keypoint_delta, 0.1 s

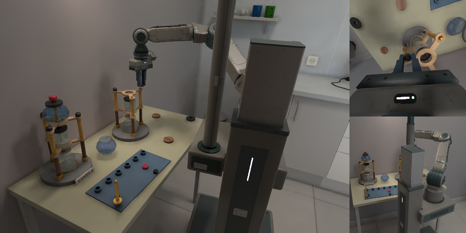R -149 361 1104, 0 100 -1, -64 -1 -77, 19. Base. Camera 622, 2 44 90, 100 -4 0

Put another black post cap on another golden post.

R490503523488500487512501516 B500500500
